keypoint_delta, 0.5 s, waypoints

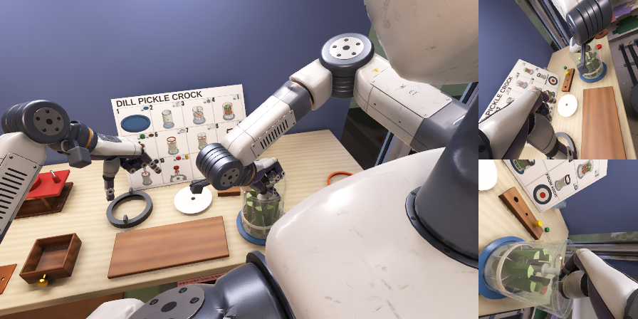R 81 485 454, 60 79 -13, 19 2 98, 0, tips 13 40 125, 17 49 125, 7 44 64, -10 43 57, -22 42 52. L -245 404 424, 0 100 1, -70 0 -71, 71, tips 16 12 123, 15 -105 124, 6 -44 74, -10 -40 66, -21 -39 60. Base. Camera 621, -1 63 78, 100 2 0

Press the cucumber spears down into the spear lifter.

R500491500t503513496i502492497m500499504r500498503l501499503 L500500500503500502497500496i501500500m500501499l500500500 B500500500
